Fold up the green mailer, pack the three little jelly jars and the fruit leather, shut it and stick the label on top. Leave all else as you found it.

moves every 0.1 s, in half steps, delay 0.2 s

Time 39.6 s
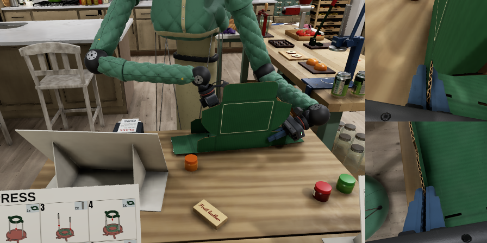C528 R538645525540591490515483403002e396588571 L583649490411544489485495599003e610623621

R501500502498500501523
R500498503 L494498502500500500500
R496490501500500500500 L494500502
R483468502502502499500 L497502503499498498500
R469450501504506499474 L497502503499498498500
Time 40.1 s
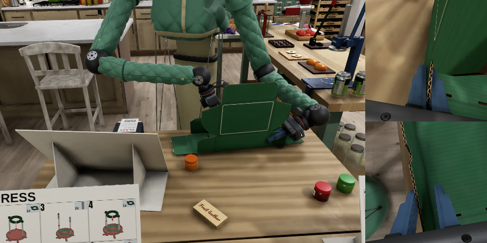C528 R538645525540591490514483403025e396588571 L583650490411544489485494599003e610623621

R455450488514516495500 L497500503500500497500
R444460472526528490500 L498500501
R438478456538540486500 L500500503499500496500
R434490449544546483500
R437498446544548483500
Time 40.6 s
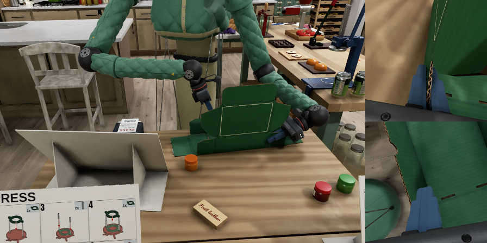C528 R526635519545589498495500400000e387586574 L582651490411545489485494599003e610623621

R436498445544548483500
R436498445545550482500e487514525
R437496446544548483500
R437498443544548483500
R442502442541548483500
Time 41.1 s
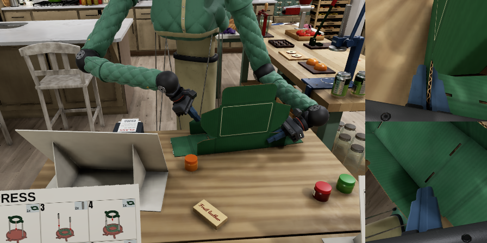C528 R510635505560580510457541420000e382591583 L582651490411545489485494599003e610623621

R448510431534552478500
R464518425524554476500
R479532415514558477500
R495538412507556478500
R517540422503546482500e555534505
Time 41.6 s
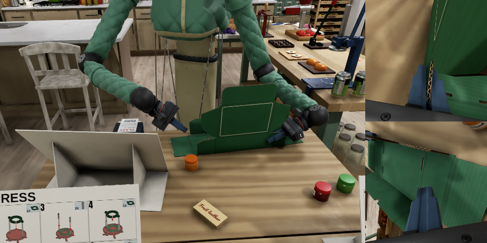C528 R498639486576565498440569460000e384598590 L582651490411545489485494599003e610623621

R537532439499530487500
R558522463498516494500
R567512489
R566504512
R553500528496502501500
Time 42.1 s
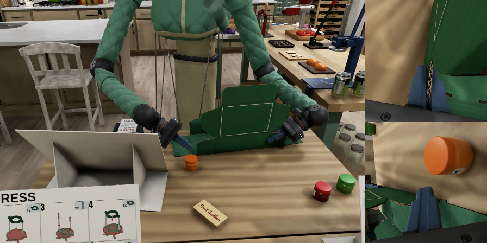C528 R508648472580557481440576476000e397604590 L583651490411545489485494599003e610623621

R532498546497502505500
R514496559498502513500
R511496567501502528500
R519498571504504544500
R531496563503506558500
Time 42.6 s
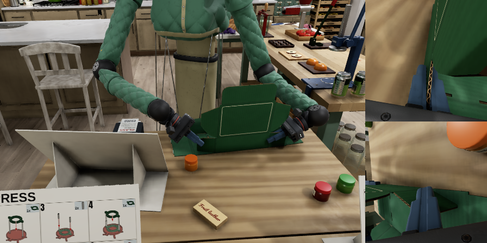C528 R516648484573565478432569476000e395606593 L582651490411545489485494599003e610623621

R540498552497508566500
R551498538486512566500
R556496525476514561500
R562494507475512551500e596482440
R564492492478510538500e597480444
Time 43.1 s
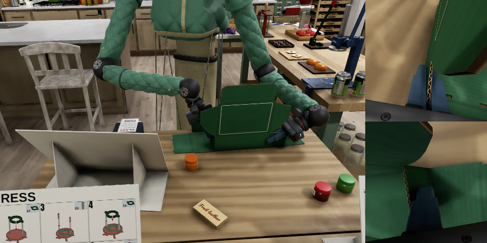C528 R527649495528590467404522481000e405601581 L583651490411545490486494599003e610623621

R558494476483506526500
R549496465488504513500
R532496464
R522496473497500500500
R508496485
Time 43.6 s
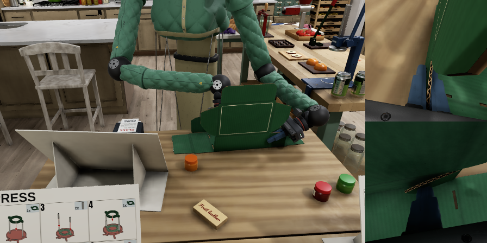C528 R540648489507589454401501485000e424597571 L583651490412545489485494599003e610623621

hold
hold
hold
R485498516
R468498530e468504509
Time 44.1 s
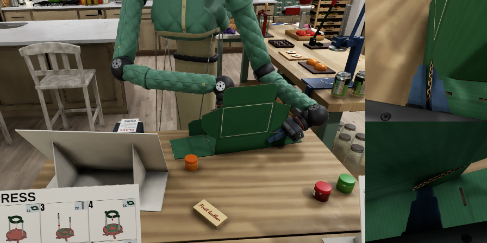C528 R542648487508588454401501485000e425597570 L583651490412546488484494599003e610623622

R443498541e445506516
R426496543e430506524
R411500543498500501500e418506534
R401502541496500501500e409504539
R392504544494500500500e399502548
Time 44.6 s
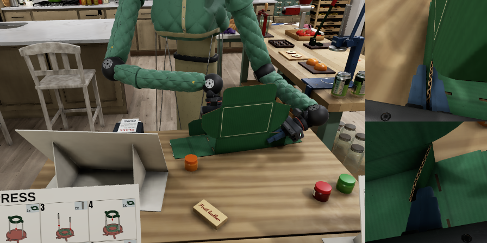C528 R527648496508588453401501485000e409599576 L582651490412546489484494599003e610623622

R389506549493500498500e395502557
R398510560492500499500e402502564
R414516569492500499500e416506568
R436520579492500499500e433510572
R456524586492500499500e448516572
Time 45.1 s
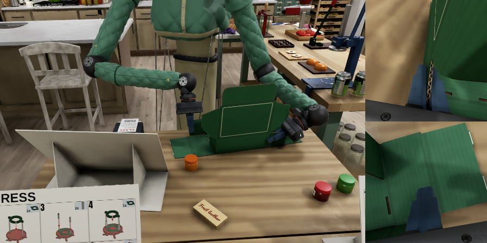C528 R501651509508585448401500485000e383599592 L582651490412546489484494599003e610623621

R485524577493500498500e475518554
R506524559
R532518536497500500500
R551510519
R558504505503500500500e554516477
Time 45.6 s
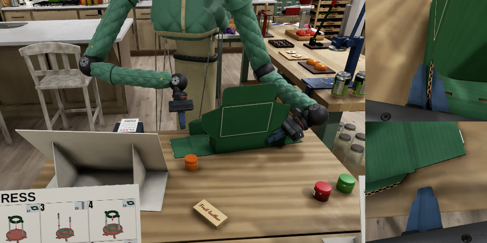C528 R498657526509582444401501485000e378604605 L583651490412546489484494599003e610623621

R552500489507500502500e551508464
R536498468515500502500e549496450
R526496451524500503500e550486438
R524494436534500505500e559476425
R533498437541500507500e575476419
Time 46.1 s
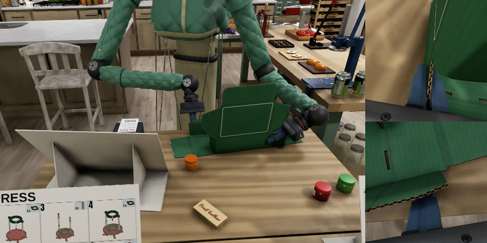C528 R510658522508586450401500485000e388607599 L583651490412546489484494599003e610623621

R546496446546500507500e592476417
R559496462548500506500e606480424
R568492481542500506500e606484439
R572494498535500504500e602490453
R569494522522500504500
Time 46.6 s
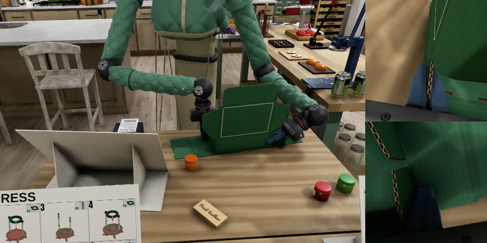C528 R522658508502599489401500485000e412600578 L583651490412546488484495599003e610623621

R556496536511500504500
R542496548504500502500
R528498547
R515498535
R507498520
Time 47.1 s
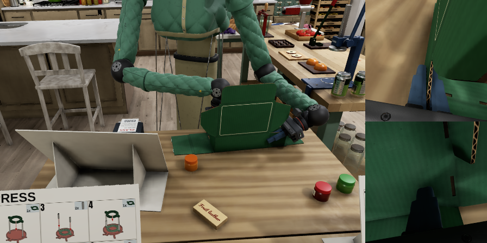C528 R536658516500600500401500485000e424602576 L583651491412546490485494599003e610623621

R500496506
R492494494
R479486476496500498500
R467480459490500498500
R456470453476500497500e455480488
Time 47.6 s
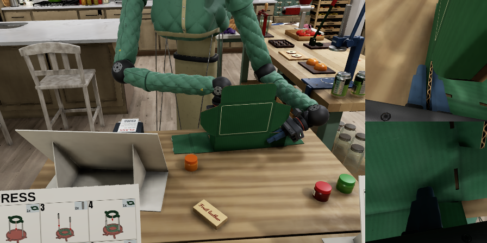C528 R535657516500600499401500485000e423602577 L583651490412546490485494599003e611623621

R452460454461500494500e437480494
R459452462451500492500
R471446467447500491500
R486446472448500492500
R500456482458500494540
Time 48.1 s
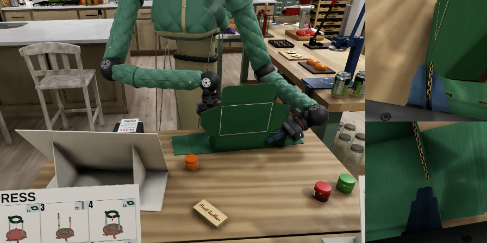C528 R525647505506594465401500485000e408599577 L582651490412546489485494599003e610623621

R503478500472500495500
R499502520
R495524534496500498500e492512518
R493536538
R494542532
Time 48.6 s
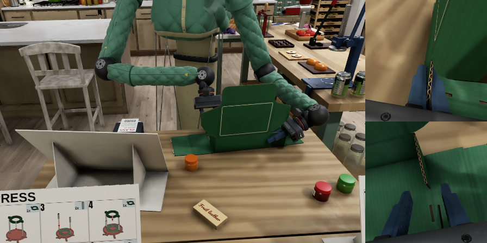C528 R525644505509584446401501485040e403601581 L583651490412546489485494599003e610623621

R499542520
R501538504
R502528490
R505516475e518492484
R507508465e522488476
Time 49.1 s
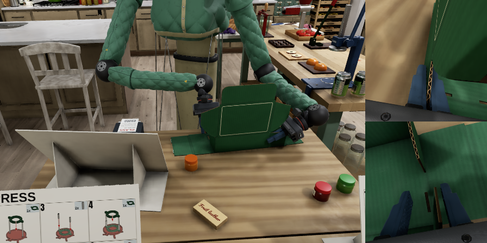C528 R524654509509584446401501485040e403604586 L583651490412546489485494599003e610623621

R508506461
R508510461
R508512464
R508510472497500500460
R504508483
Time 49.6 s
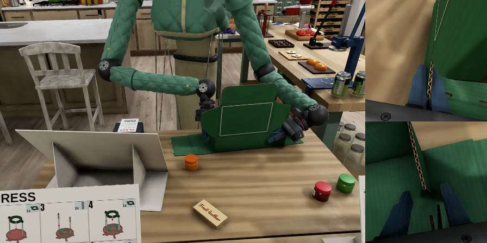C528 R526656499509585447401501485040e407602581 L583651490412546489485494599003e610623621

R500504494
hold
hold
hold
hold
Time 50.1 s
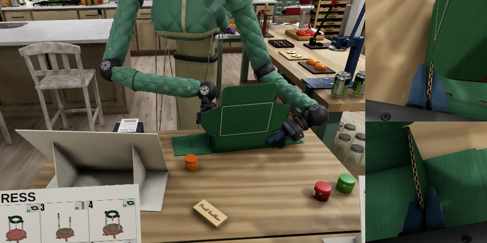C528 R527656496508585447401500485002e409601580 L583651491412546489485494599003e610623621

hold
L497496500497500500521
hold
hold
hold
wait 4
